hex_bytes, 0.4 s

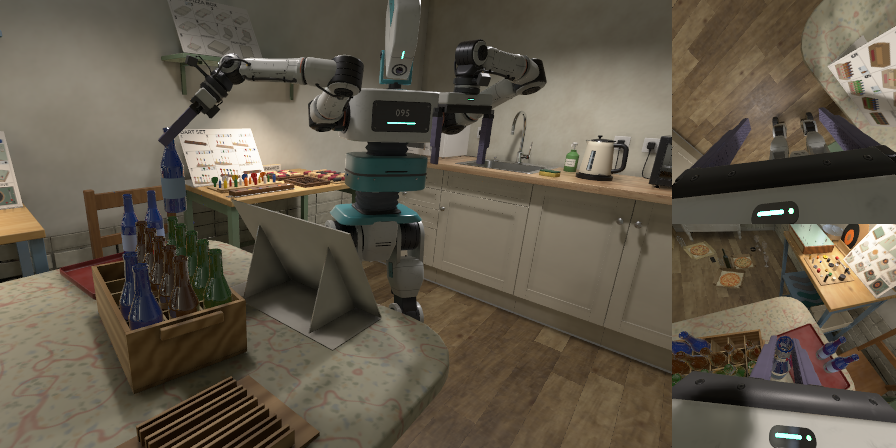R -444 99 1053, -66 71 -24, -34 -1 94, 27. L 328 122 1048, 0 100 0, -96 0 -27, 128. Base. Camera 1250, 1 28 96, 100 -4 0

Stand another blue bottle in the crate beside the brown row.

A1738D83BA478075D2FFF800800800800800800000800800800
